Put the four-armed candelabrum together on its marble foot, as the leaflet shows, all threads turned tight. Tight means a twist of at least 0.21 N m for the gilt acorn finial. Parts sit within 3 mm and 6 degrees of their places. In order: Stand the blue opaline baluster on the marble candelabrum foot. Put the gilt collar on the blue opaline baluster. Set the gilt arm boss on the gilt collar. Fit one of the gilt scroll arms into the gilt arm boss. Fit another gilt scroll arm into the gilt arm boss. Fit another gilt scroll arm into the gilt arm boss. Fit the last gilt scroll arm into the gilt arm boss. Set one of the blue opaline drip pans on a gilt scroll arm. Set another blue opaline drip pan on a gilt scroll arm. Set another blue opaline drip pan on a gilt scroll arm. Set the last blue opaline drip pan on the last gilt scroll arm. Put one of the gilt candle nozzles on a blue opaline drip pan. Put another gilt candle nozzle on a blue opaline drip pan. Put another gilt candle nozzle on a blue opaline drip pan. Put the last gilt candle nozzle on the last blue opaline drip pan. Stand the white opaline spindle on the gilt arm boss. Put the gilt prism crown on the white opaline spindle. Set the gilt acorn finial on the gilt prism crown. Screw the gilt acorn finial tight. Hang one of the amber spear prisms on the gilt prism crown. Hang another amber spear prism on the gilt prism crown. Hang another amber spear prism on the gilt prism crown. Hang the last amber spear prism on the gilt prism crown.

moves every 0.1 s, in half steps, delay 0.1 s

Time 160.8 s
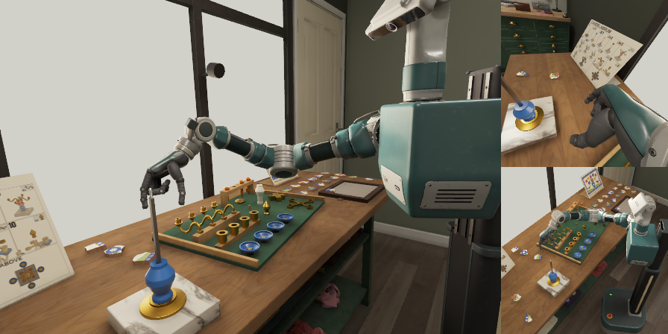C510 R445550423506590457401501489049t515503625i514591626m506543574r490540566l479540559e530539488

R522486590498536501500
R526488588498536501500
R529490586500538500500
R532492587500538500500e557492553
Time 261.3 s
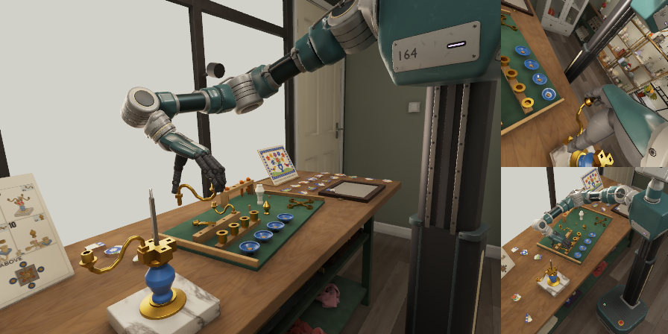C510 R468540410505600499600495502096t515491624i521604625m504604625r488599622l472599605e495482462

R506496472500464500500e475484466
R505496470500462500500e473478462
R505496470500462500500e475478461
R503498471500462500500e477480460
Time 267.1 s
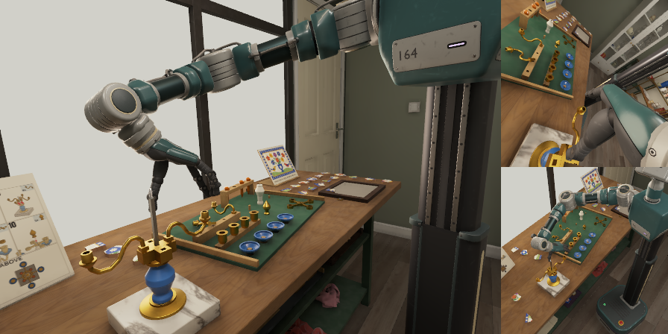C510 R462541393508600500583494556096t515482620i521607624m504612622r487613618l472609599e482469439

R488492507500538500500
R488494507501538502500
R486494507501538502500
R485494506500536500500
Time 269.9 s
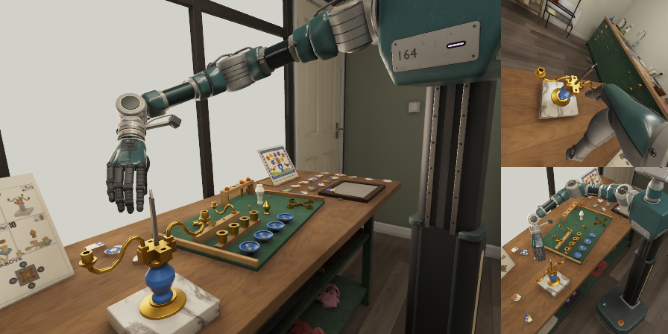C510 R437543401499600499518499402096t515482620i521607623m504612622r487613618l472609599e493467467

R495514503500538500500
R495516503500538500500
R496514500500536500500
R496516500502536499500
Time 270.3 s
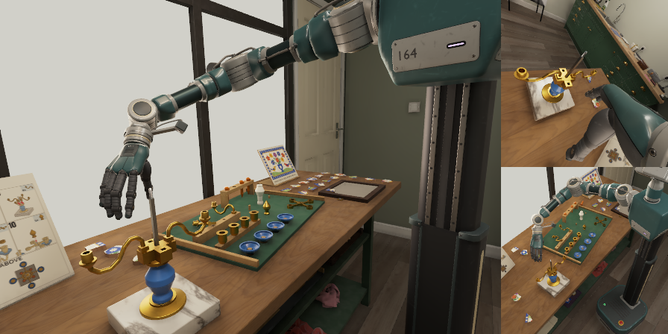C510 R435547402499600499490499401096t515482620i521608623m504612622r487613618l472609599e496466471

R496516502502538499500e504490507
R498516501501538502500
R500514500501538502500
R500516500500538500500i500504498
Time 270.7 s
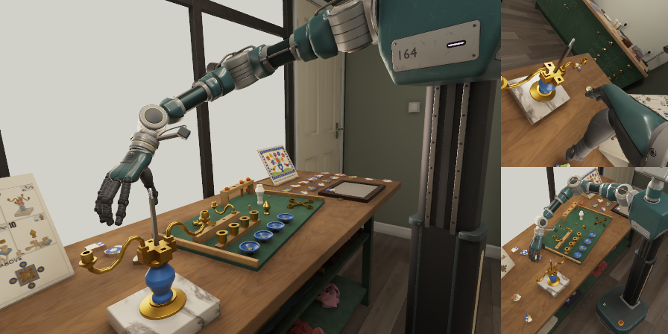C510 R434551402499600501462500408096t515482620i521608623m504612622r487613618l472609599e496464472

R500516500500538500500
R500516500500538500500
R503516501500538500500
R502516499499538498500
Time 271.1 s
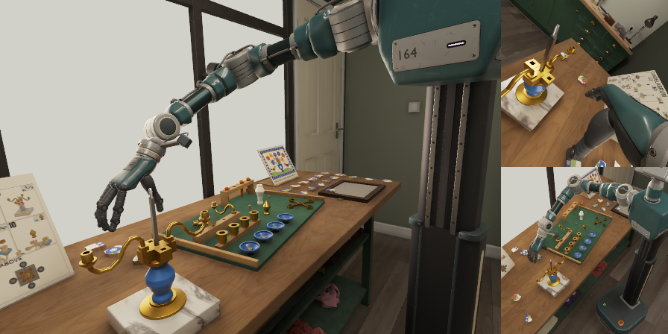C510 R433555403500600501438500422096t515482620i521608623m504612622r487613618l472609599e496463472

R502518499501538497500
R503518501502538499500
R502518499500538500500
R502516499498540501500
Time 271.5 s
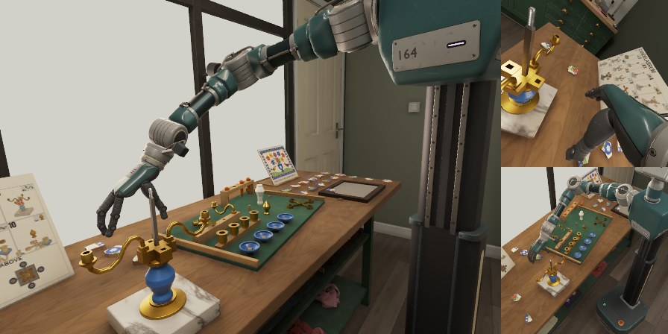C510 R433559403501600501418501442096t515482620i521608623m504612622r487613618l472609599e496466471

R502518499500540500500
R502522499500538500500
R501528497500532500500
R502532499500524500500
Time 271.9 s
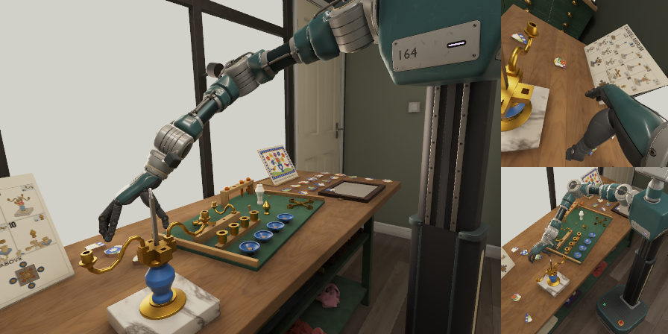C510 R433564403501600501406501466096t515482620i521608623m504612622r487613618l472609599e496471469

R503524501500516500500
R503510501
hold
hold
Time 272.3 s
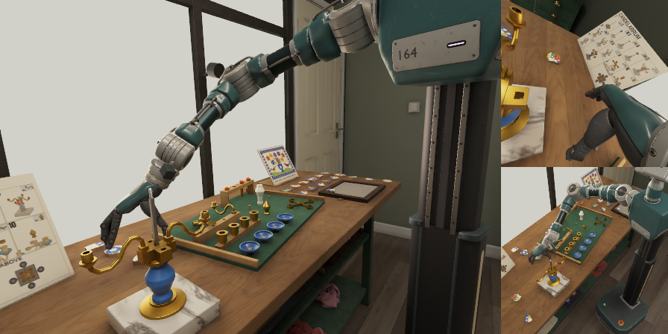C510 R432567403501600501404501473096t515482620i521608623m504612622r487613618l472609599e495474467

B500501497
B502502490
B504503478
B505505466
B507507456
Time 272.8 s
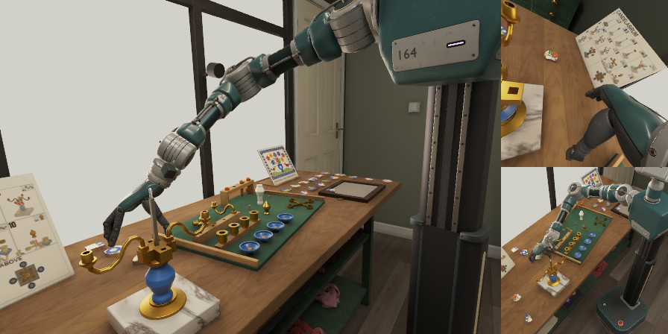C510 R433567409501600501403501477096t515482620i521608623m504612622r487613618l472609599e499474471

R504498500 B508508447
B510509438
B511510431
B512511427
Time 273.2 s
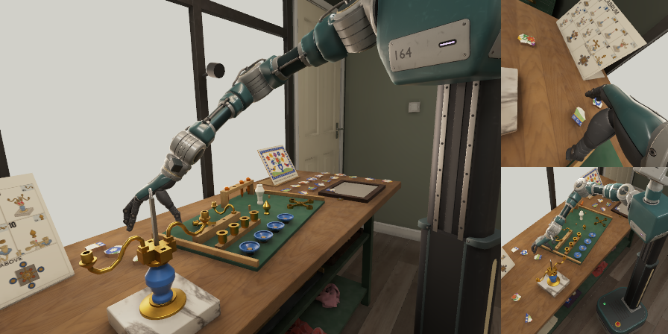C510 R436567431501600500400501494096t515482620i521608623m504612622r487613618l472609599e513474482

B512511424
B513512422
B513512421
B513511423
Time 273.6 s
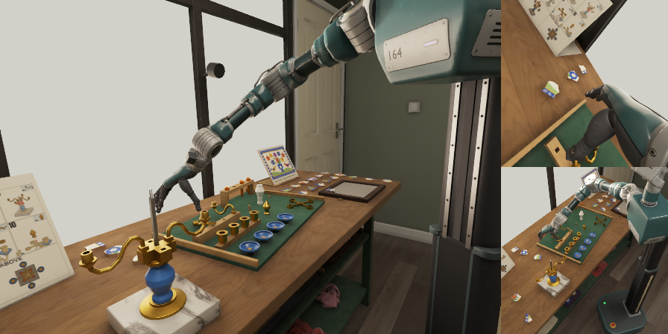C510 R446568461501600500401501517096t515482620i521608623m504612622r487613618l472609599e533474493

B512510426
B511510431
B510509438
B508508447
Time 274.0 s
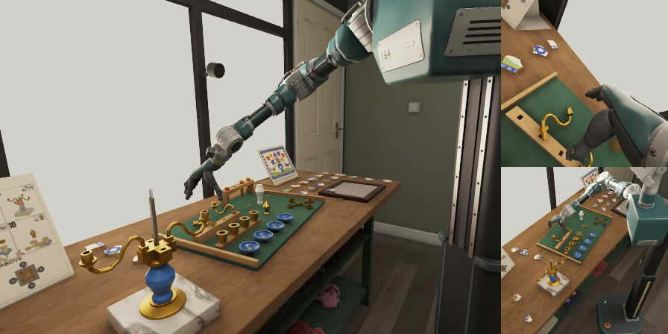C510 R462568486501600500407501538096t515482620i521608623m504612622r487613618l472609599e553474499

B507507456
B505506466
B504504476
B502501488
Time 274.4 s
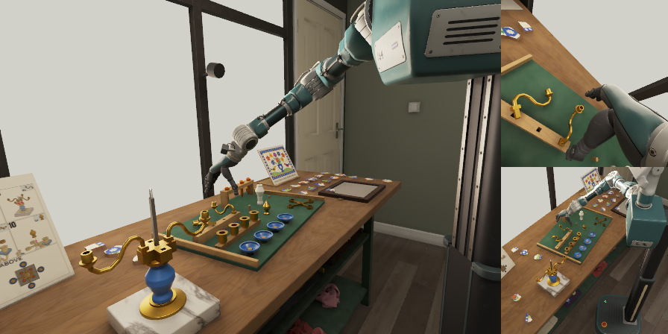C510 R473568499501600499413501549096t515482620i521608623m504612622r487613618l472609599e564474499

hold
hold
hold
hold
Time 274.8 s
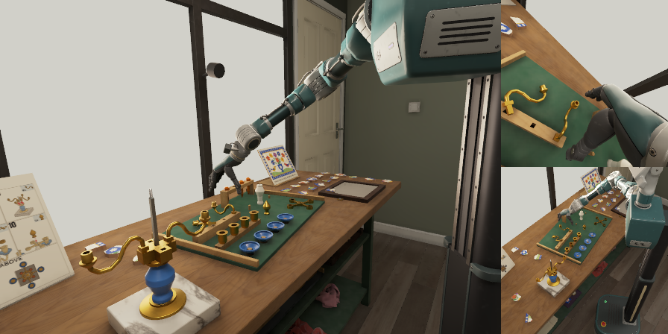C510 R475568500501600499413501550096t515482620i521608623m504612622r487613618l472609599e564474500

R495520491
R489542488503498501500
R490552489
R493546495
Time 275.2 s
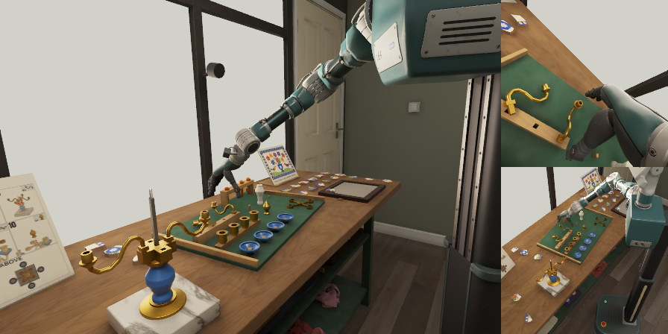C510 R473574499501600500413501549096t515482620i521608623m504612622r487613618l472609599e561479497

R498540496
R501534497
R504520498
hold
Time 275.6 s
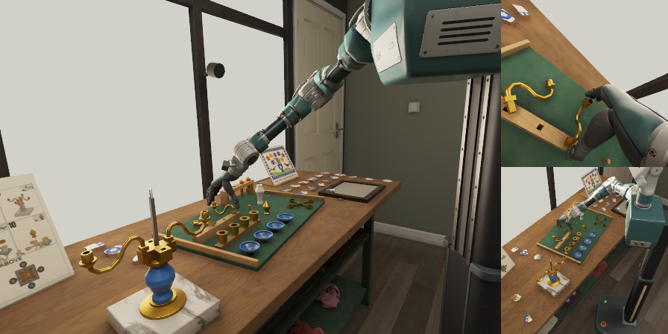C510 R472582499501600500413501549096t515482620i521608623m504612622r487613618l472609599e559483495

Ri500504497
Ri500505496
Ri500506495
Ri500502498
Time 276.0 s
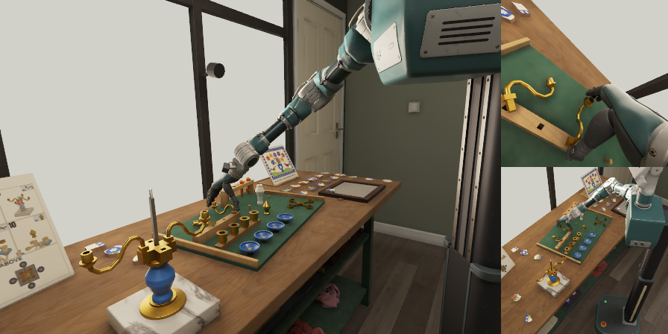C510 R472582499501600501413501549096t515482620i521612620m504612622r487613618l472609599e559483495

R502500499500502500500i500500501
hold
Ri500498501
hold
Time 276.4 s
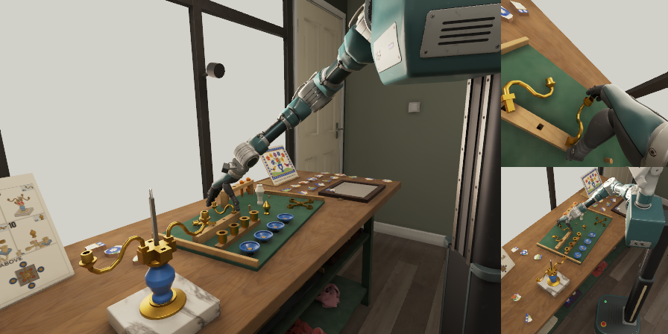C510 R472583499501600500413501550096t515482620i521611621m504612622r487613618l472609599e559483495

hold
Rt500502501i500496502m500497501r500498502l500497502
Rt500507504i500491504m500492503r500492503l500493505
Rt500511505i500488504m500488503r500488503l500490506
Rt500511503i500490502m500490502r500488502
R504498498t500501500i500503499m500504499r500498501l500499500
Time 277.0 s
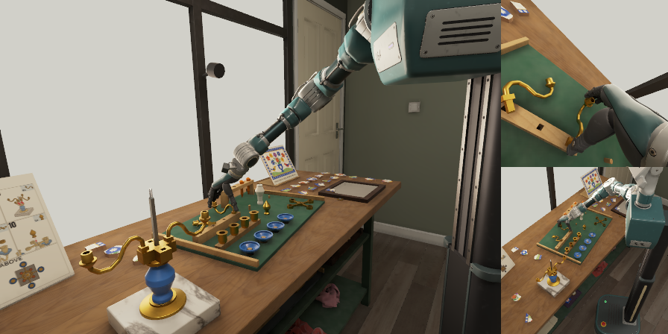C510 R472583499501600500413501550096t515489623i521602625m504604625r488601622l472600605e559483495

Rt500507502i500502500m500503500
Rt500512503i499497501m501500500l500503499
Rt500514503i499494502m500498500
Rt500515503i499491503m500494501l500499501
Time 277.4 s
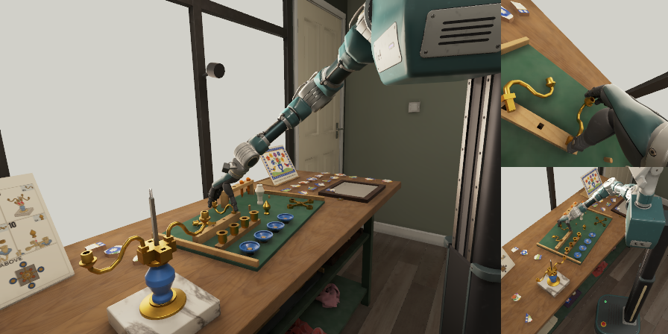C510 R473582499501600500413501550096t515491624i521605624m504606624r487603622l472603603e559483495

Rt500516503i500490503r500497500l500497502
hold
hold
R504496498503498505500i498494502m501495501
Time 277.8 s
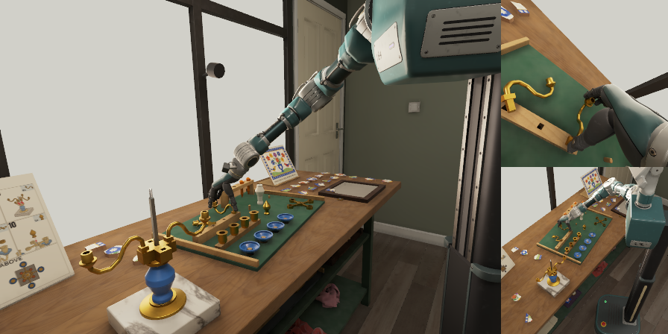C510 R472582499501600500413501550096t515492624i523602626m503605625r488600622l472600605e559483495

R506494495506496508500
R504492495505496506500
R503494496i498496501m502493501
R501490497
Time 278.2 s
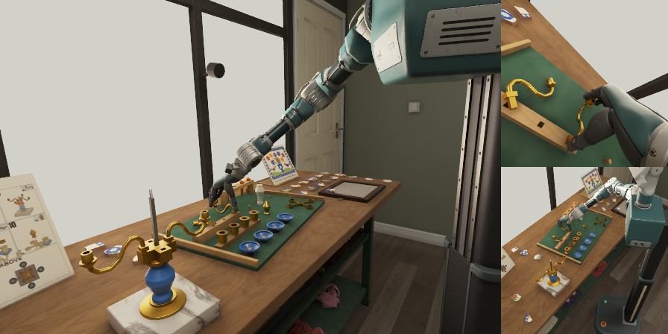C510 R473582498497600503412496548096t516492624i522601626m503607625r488600622l472600605e561484495

R501484497
R501476497
R501474497
R502482499
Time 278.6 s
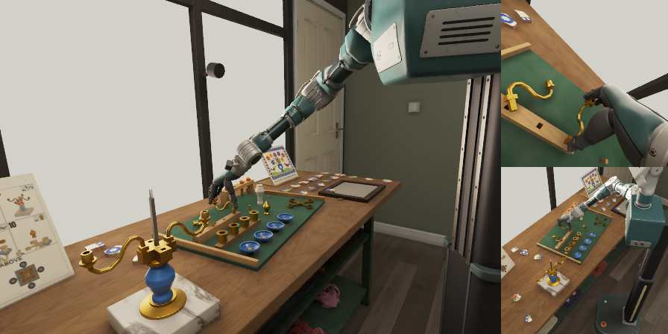C510 R473578498497600503412496548096t516492624i522601626m503606625r488600622l472600605e562481497

hold
hold
hold
R502474495
R500450491500498500500
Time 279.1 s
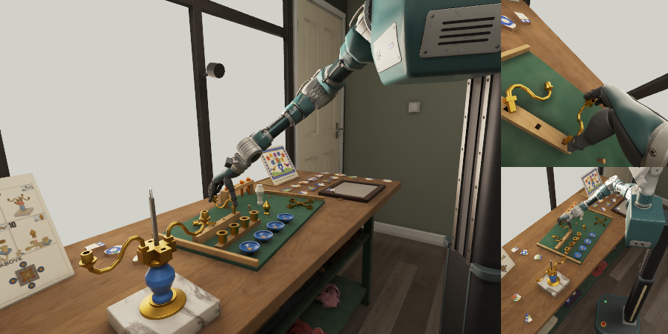C510 R473577498497600503412496548096t516492624i522601626m503607625r488600622l472600605e563480497

R494434467500488500500e503462514
R489436440500478500500t499515503i497496501m503492501
R484448431500470500500
R488464434500464500500
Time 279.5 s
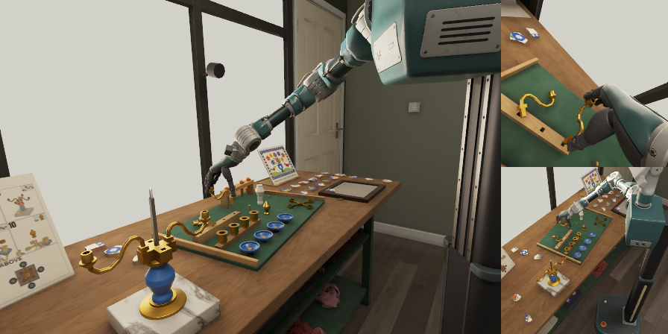C510 R470563490497600503408496538096t515493624i522601626m503607625r488600622l472600605e563473500

R491472439500462500500
R494476442500462500500
R494478442500462500500
R495478439500462500500
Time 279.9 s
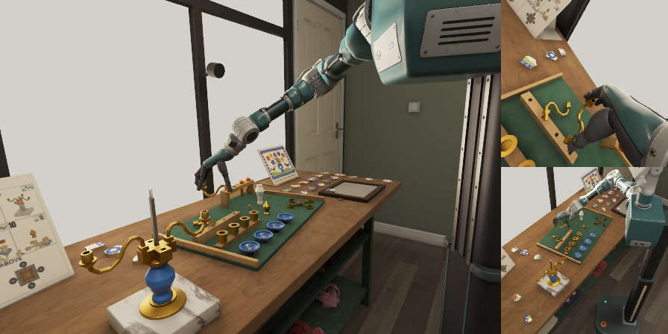C510 R468558478496600502401496510096t515493625i522601626m503607625r488600622l472600605e562471500

R495478439500462500500
R495478439500462500500
R498478440500462500500
R498478440500462500500
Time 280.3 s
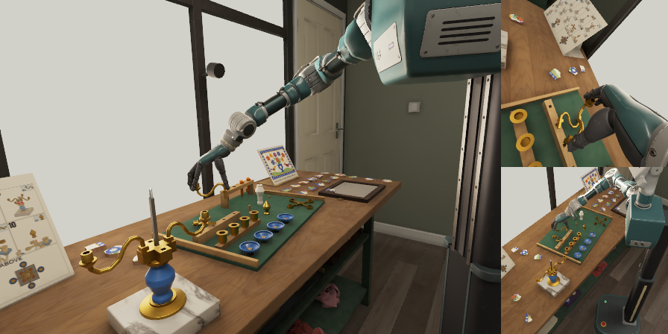C510 R466554465496600501402496482096t515493625i522601626m503607625r488600622l472600605e558468500

R500480439500462500500e470480495
R499480437500462500500
R500480439500462500500
R501480438500462500500t500514503i496496501m503490502
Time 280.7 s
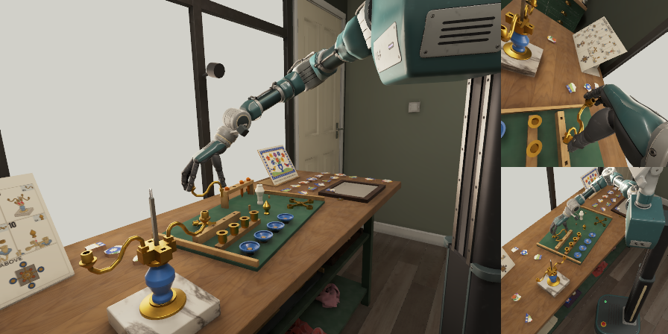C510 R465550453496600500411496455096t515493625i522601626m503607625r488600622l472600605e552464499

R504480439500462500500
R503480437500462500500
R501480438500462500500
R503480437500462500500
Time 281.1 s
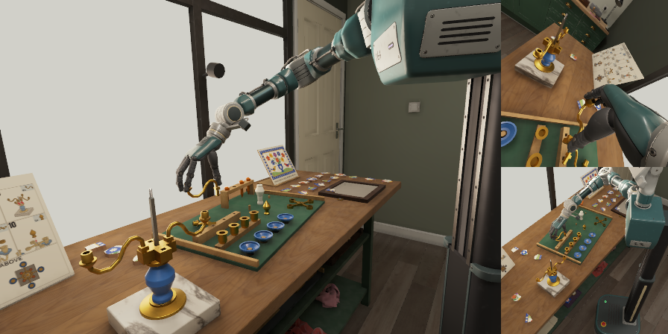C510 R465546440497600498427496432096t515493624i521602626m504607625r488600622l472600605e546464496

R504480439500462500500
R505482441500460500500
R504482439500460500500e464508478
R506484438500462500500e460504476
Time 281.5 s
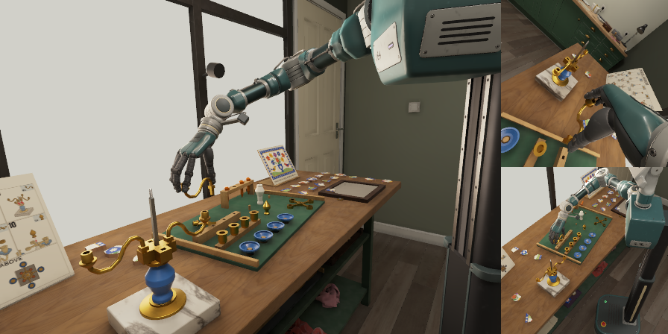C510 R465542427497600497450496414096t515493624i521602626m504607625r488600622l472600605e539466492

R506482438500464500500
R505482441500462500500
R507482440500462500500
R508484437500462500500
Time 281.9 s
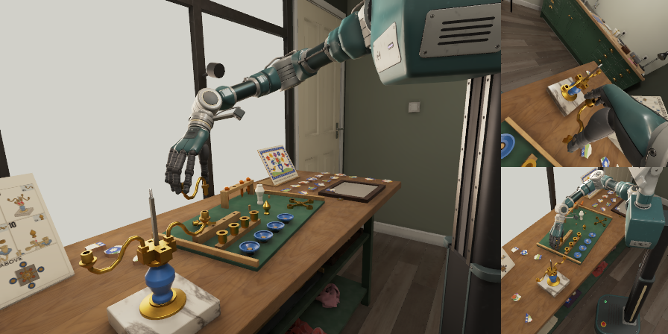C510 R466538415498600496477496403096t515493624i521602626m504607625r488600622l472600605e530467487

R506486438500462500500
R506486438500462500500e456502460
R509486439500464500500
R509486439500464500500
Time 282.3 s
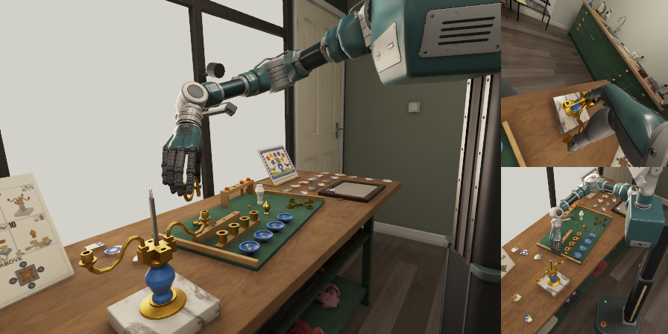C510 R467535402500600496505496400096t515493624i521602626m504607625r488600622l472600605e521468478

R510488438500462500500
R510490438501462502500
R510490436500462500500i498497501m503490501
R508490437500462500500e458498436
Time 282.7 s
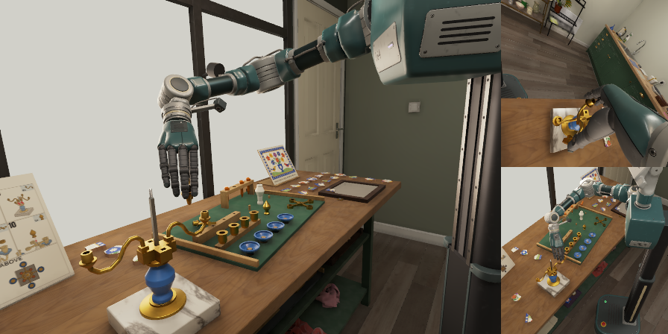C510 R468533389500600496533496406096t515493624i521602626m504607625r488600622l472600605e512469467

R509494439500462500500
R510498438500464500500
R511502435501464502500
R509508435501462502500
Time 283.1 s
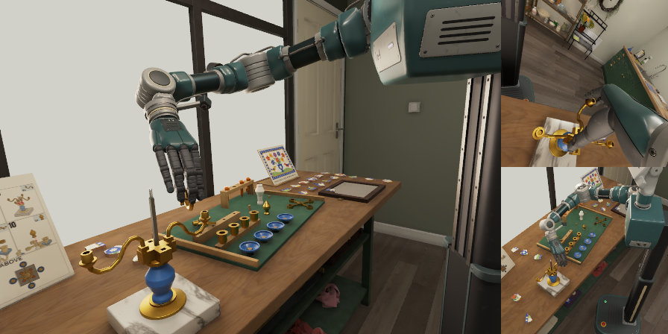C510 R470532376502600496558495419096t515493624i521602625m504607625r487600622l472600605e504470452

R503528433500464500500
R498546436500468500500e479522400
R491554462501478502500e489520422
R486548491501490502500
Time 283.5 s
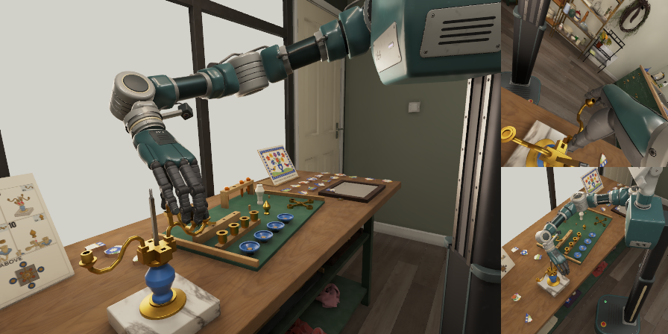C510 R469539362503600496577495436096t515493624i521602625m504607625r487600622l472600605e499474434

R491530505500496500500
hold
hold
hold
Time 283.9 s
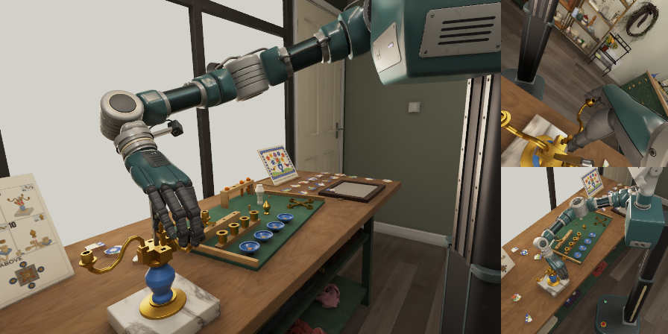C510 R467545363503600496579495438096t515493625i521602625m504607625r487600622l472600605e500476431

R503504501496502505500
R502508504491502509500
R505512504493502508500
R504514503
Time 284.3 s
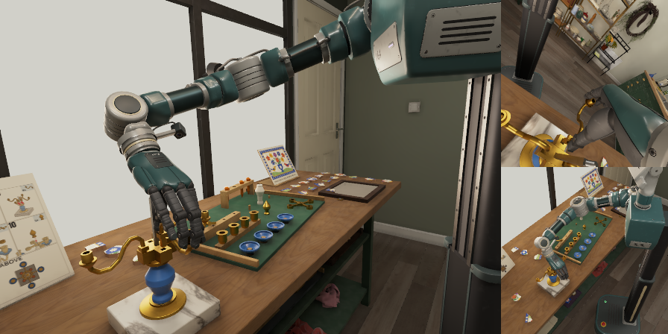C510 R467546363499600493578496438096t515493625i521602625m504607625r487600622l472600605e501477435

R502516499
R501518497
R501520497
R502518499
